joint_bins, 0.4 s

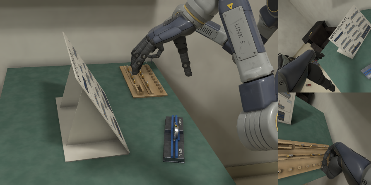R joints 57 38 -47 89 22 -77 8, 547 -388 93, 0 -4 -100, 97 -22 1, 0, tips 18 39 106, 20 52 108, 7 43 68, -10 41 60, -22 40 54. L joints 60 71 -35 111 62 -115 23, 437 320 342, 0 0 -100, -100 0 0, 96, tips 15 12 123, 21 -106 124, 4 -106 125, -13 -107 122, -28 -104 102. Torso joints 589. Base. Camera 370 1132 676, 13 -89 -44, -99 -16 3

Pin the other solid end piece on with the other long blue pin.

121 105 108 170 118 113 134 0 128 130 127 128 126 127 128 128 126 128 129 127 128 128 127 128 128 128 128 128 128 128 255 128 128 128 128 128 128 128 128 128 128 128 128 128 128 128 128 128 128 128
